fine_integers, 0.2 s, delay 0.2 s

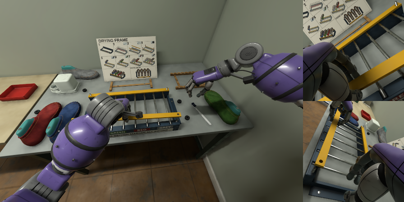R 476 -254 194, 4 7 -100, 31 95 8, 20, tips 15 29 124, 24 64 126, 6 64 125, -10 40 66. L 434 64 131, 1 0 -100, -100 3 -1, 19, tips 14 -30 124, 23 -64 125, 7 -64 125, -10 -43 56. Base. Head -7 49. Camera 147 -10 552, 66 -9 -75, -13 -99 0
47638,-25450,19358,4930,30747,1144,2043,1491,2889,12431,2425,6417,12559,605,6447,12516,-976,4014,6577,43435,6362,13061,-21874,22519,-125,1910,1418,-3017,12382,2318,-6407,12501,664,-6446,12493,-986,-4292,5589,0,0,0,-1297,8480

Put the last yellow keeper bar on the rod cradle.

47425,-25946,19410,4923,30782,1104,2072,1483,2918,12457,2423,6422,12558,608,6519,12570,-985,4003,6546,41793,6341,11564,-22126,22358,-22,416,1718,-4617,11882,2226,-5664,12288,613,-5608,12150,-984,-4295,5582,-3,-1,-1,-1297,8484
